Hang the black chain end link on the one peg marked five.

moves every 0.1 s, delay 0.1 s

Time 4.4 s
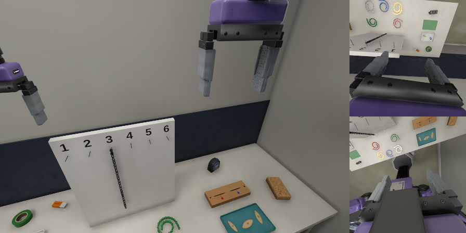C530 R525527318500600500598500520094e576516267 L409551328500600500402500480094e405525249

hold
L502502498499503502500
L504504495498507506500
L508507492497511511500
L510509489496515516491
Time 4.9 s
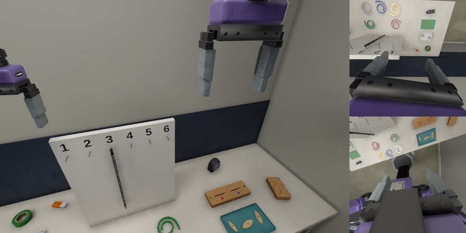C530 R525527318500600500598500520094e576516267 L411553326490600498401490490085e406524248

L513510487495519519500
L514512486494522521491
L515513487494523522500
L516513487494523522490
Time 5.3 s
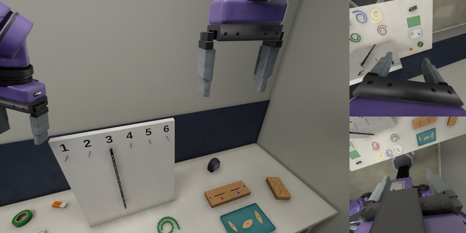C530 R525527318500600500598500520094e576516267 L416558321463593497409464519066e411520244

L516513488494523522500
L516513488494523522490e507495494
L517512489494523522500e502498498
L517512490494523522490e500500501
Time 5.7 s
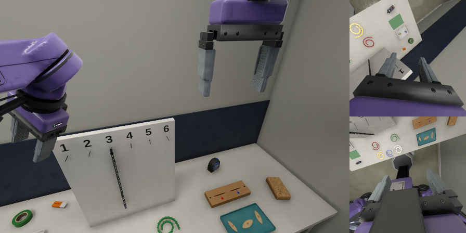C530 R525527318500600500598500520094e576516268 L421562317441580505429445544056e413518241

L518513492494523522500e501501504
L518513493494523522490e505500504
L519513494494523522500e509498504
L520513495494523522490e510499505
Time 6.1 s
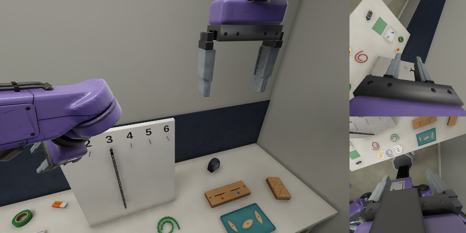C530 R525528318500600500598500520094e576516267 L429568314422558522469433567026e415518242

L521514496494523522500e512498506
L521514498494523522500e516497505
L521515500494523522500e516498508
L521516502494523523500e515501511
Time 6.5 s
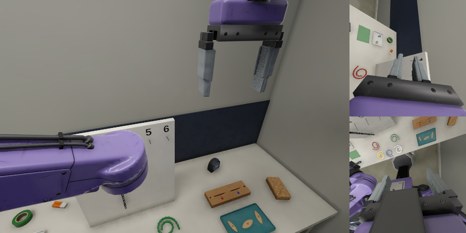C530 R525528318500600500598500520094e576516268 L436572314418540540505434575026e421517244

L522516504494523522500
L522516507494523522497
L522516511494523522497
L521517514494523523500
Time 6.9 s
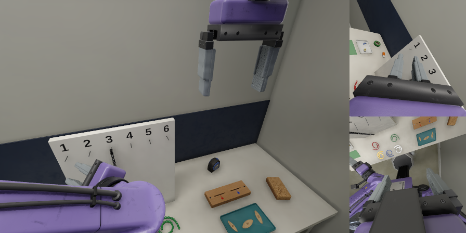C530 R525527318500600500598500520094e576516267 L445579317426518565550450571023e428517248

L519517518494523522500
L517516522493523522500
L515514524493523522500
L512513525494523521500
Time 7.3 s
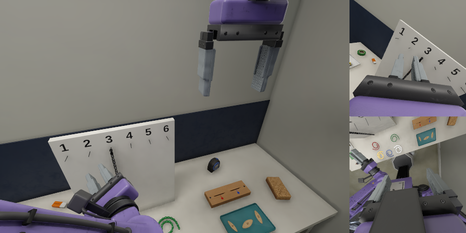C530 R525527318500600500598500520094e576516267 L451584324442506581577472557023e435518251

L509511524495521519500
L507508522495518517500
L505506518496515514500
L503504514497511510500e500499499
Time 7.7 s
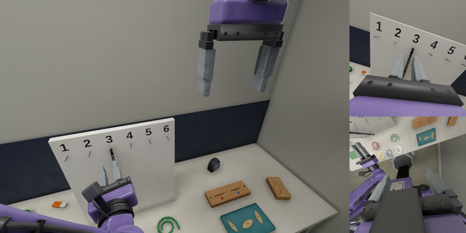C530 R525527318500600500598500520094e576516267 L454588332462500593593495538023e436518253

L501502509498507506500
hold
hold
hold
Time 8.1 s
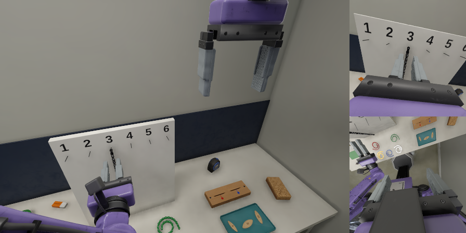C530 R525527318500600500598500520094e576516267 L454588334468500595595500532023e436518253

L496500509
L493500517501500500500
L492500522
L493500521
L494499517
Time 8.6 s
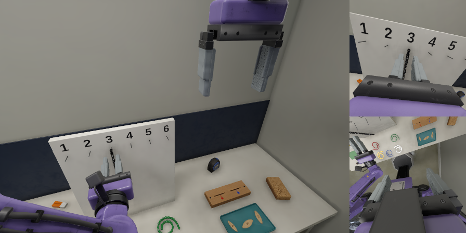C530 R525527318500600500598500520094e576516267 L452588340468499595595500532023e434520256

L495500513
L497499507
L499500503
hold
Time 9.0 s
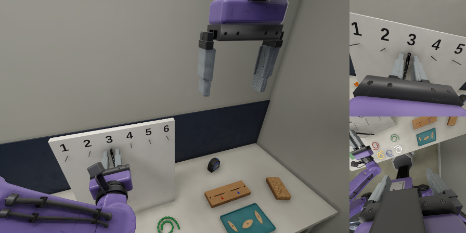C530 R525527318500600500598500520094e576516267 L451588345468499595595500532023e433521257

L500500500500501500477
hold
hold
hold
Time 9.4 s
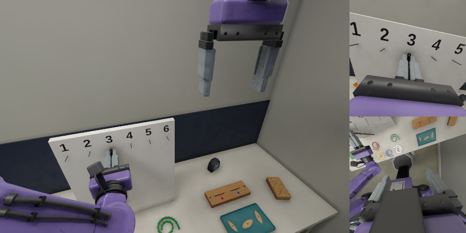C530 R525527318500600500598500520094e576516267 L451588345469500595595500531007e433521257

hold
hold
L501499496
L503498492
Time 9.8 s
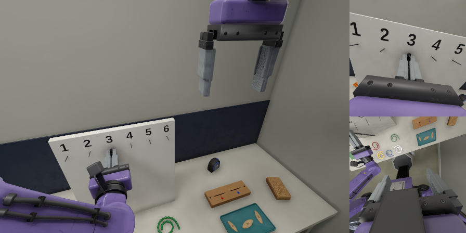C530 R525527318500600500598500520094e576516267 L451588345469500595595500531007e433521257

L504497488
L506497487
L512497488
L520498491e515498498
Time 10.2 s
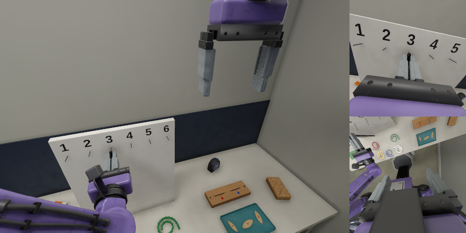C530 R525527318500600500598500520094e576516267 L452587341469499595595500531007e434519255

L530499499e521502504
L538499507e524506510
L543499513e525509514
L544500515
